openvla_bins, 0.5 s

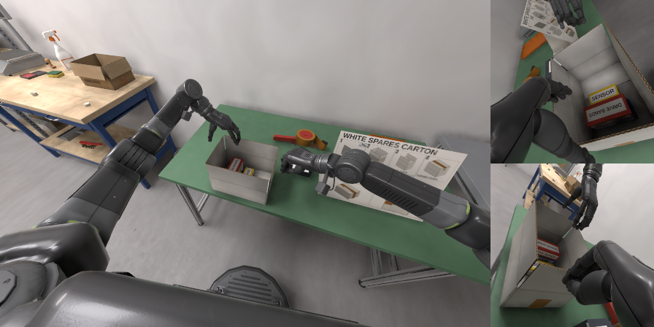R 146 27 602, -25 44 86, -70 -70 15, 0, tips 13 48 122, 21 50 125, 3 49 124, -12 51 122, -28 87 110. L -92 -97 695, 0 65 76, -99 -10 8, 96, tips 15 12 123, 21 -106 124, 4 -106 125, -13 -107 122, -28 -104 102. Base. Head 9 49. Camera 685, 0 -65 -76

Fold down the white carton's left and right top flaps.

98 150 165 127 129 130 1 128 128 128 128 128 128 128 128 128 128 128 128 128 128 128 147 154 147 129 133 133 255 128 128 128 128 128 128 128 128 128 128 128 128 128 128 128 128 128 128 128 128
